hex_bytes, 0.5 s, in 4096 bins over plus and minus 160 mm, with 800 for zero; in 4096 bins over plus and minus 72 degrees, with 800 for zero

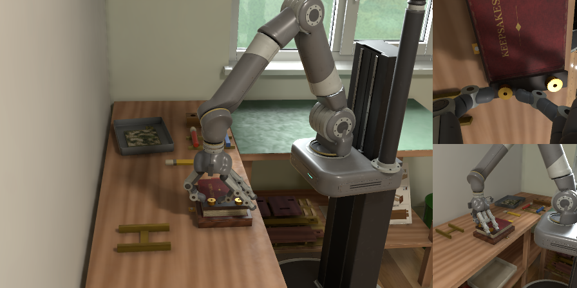R 13 834 1379, 0 100 0, 99 0 -10, 34, tips 0 -30 158, 30 125 157, 0 27 160, -30 125 157. Base. Camera 913, 1 42 91, 100 -3 0

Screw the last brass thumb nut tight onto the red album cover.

8018018048008007FAD8D80083E7FF8008008008007C4802800800800800800800
